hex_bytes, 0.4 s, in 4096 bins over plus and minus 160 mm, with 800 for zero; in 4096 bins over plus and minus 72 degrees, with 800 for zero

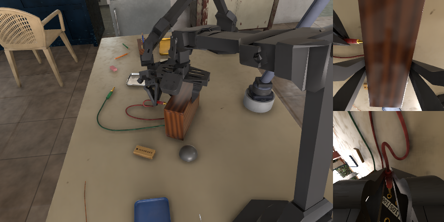R -65 507 597, 9 71 -69, 29 65 71, 8. L 28 444 535, 0 100 2, 93 1 -38, 58. Camera 545, -4 68 73, 100 5 0

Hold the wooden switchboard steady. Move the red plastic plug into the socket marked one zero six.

7A58178427F97FD809FFF800800800800800800468
